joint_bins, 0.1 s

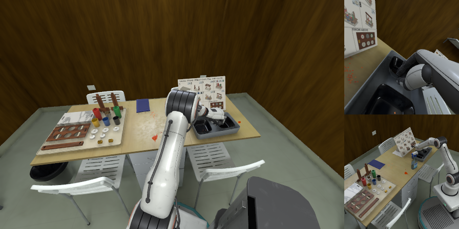R joints 87 44 87 -93 54 103, -70 -745 50, -27 -18 -94, -78 -53 33, 0, tips 21 56 176, 34 75 178, 8 75 177, -14 61 79, -31 59 72. Torso joints 426. Base. Head -68 39. Camera -29 74 754, 28 -72 -64, -93 -37 0

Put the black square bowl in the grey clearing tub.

128 128 128 128 128 128 0 128 121 130 129 131 129 128 131 129 128 128 128 128 128 128 128 128 128 128 128 128
